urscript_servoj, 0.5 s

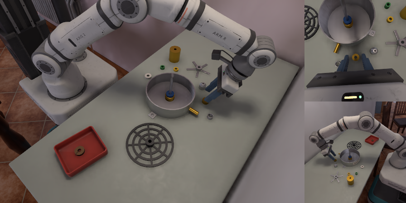R joints -30 47 66 0 92 1, 562 289 48, -37 -21 -91, -48 88 0, 40. Torso joints 363. Camera 719 -205 604, -40 47 -79, 75 66 1
servoj([-0.5201, 0.8168, 1.1531, 0.0054, 1.6094, 0.0231])
rq_move(162)
set_torso([0.363])

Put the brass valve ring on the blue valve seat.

servoj([-0.5205, 0.8363, 1.1843, 0.0057, 1.5569, 0.0234])
